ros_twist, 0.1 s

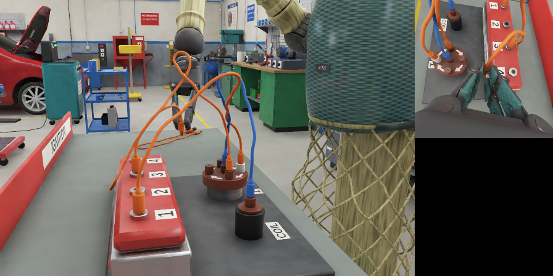R 752 46 191, 34 47 -81, 81 -58 1, 14. Base. Camera 1171 864 384, -50 -83 -25, -86 52 0

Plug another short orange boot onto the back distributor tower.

twist: {linear: {x: -0.034, y: 0.099, z: 0.000}, angular: {x: 0.26, y: -0.12, z: 0.64}}
gripper: {position: 0.000}
cmd_vel: {linear: {x: 0.000, y: 0.000}, angular: {z: 0.00}}
